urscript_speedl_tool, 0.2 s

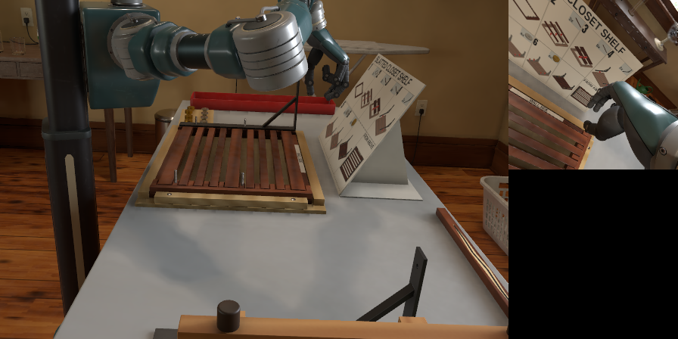R 158 239 1064, -18 98 -1, 98 18 4, 25, tips 15 27 124, 24 67 125, 6 67 125, -10 40 66, -22 39 60. Base. Camera 464, 2 38 93, 100 -5 0

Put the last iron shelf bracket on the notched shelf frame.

speedl(in_tool([-0.276, 0.024, 0.010, 0.04, 0.02, 0.03]), a=5)
rq_move(189)
set_thumb([0.000, 0.000, 0.000])
set_index([0.000, 0.000, 0.000])
set_middle([0.000, 0.000, 0.000])
set_ring([0.000, 0.000, 0.000])
set_little([0.000, 0.000, 0.000])
set_base([0.000, 0.000, 0.00])
